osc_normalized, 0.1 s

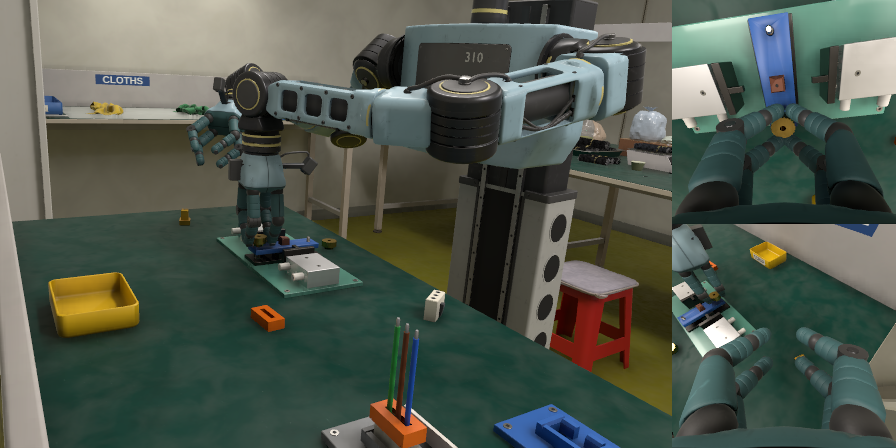R 406 -351 139, 65 47 -59, 59 -81 0, 25, tips 19 -21 131, 19 21 131, -19 21 131, -19 -21 131. L 452 -95 49, 0 0 -100, 29 96 0, 0, tips 19 9 130, 19 -7 131, -19 -5 129, -19 6 130. Base. Camera 934 649 319, -63 -73 -27, -77 64 6

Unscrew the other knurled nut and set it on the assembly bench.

[0.000, 0.000, 0.000, 0.000, 0.000, 0.000, 0.55, 0.000, 0.000, 0.000, 0.000, 0.000, 0.000, 0.000, 0.000, 0.000, 0.000, 0.000, 0.000, -0.001, -0.003, 0.000, 0.001, 0.000, -0.358, 0.86, 0.000, 0.000, 0.000, 0.000, -0.011, 0.004, 0.000, -0.010, 0.004, 0.000, 0.000, 0.000, 0.000, 0.000, 0.000]
